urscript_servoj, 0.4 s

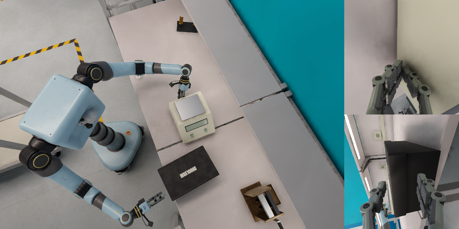R joints 26 17 76 -95 63 19, 634 -186 903, 56 80 -22, -13 -18 -98, 57. L joints 27 43 71 78 -98 33, 493 432 849, 13 -60 -79, 61 -58 54, 0. Torso joints 415. Camera 649 -56 2103, -13 28 -95, 92 40 -1
servoj([0.4555, 0.2901, 1.3297, -1.6506, 1.0923, 0.3262]) # right
rq_move(114) # right
servoj([0.4698, 0.7572, 1.2309, 1.3609, -1.7176, 0.5755]) # left
rq_move(255) # left
set_torso([0.415])

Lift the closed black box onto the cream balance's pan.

servoj([0.4593, 0.2904, 1.3201, -1.6472, 1.0934, 0.3205]) # right
servoj([0.5042, 0.7083, 1.2220, 1.3240, -1.7012, 0.6037]) # left
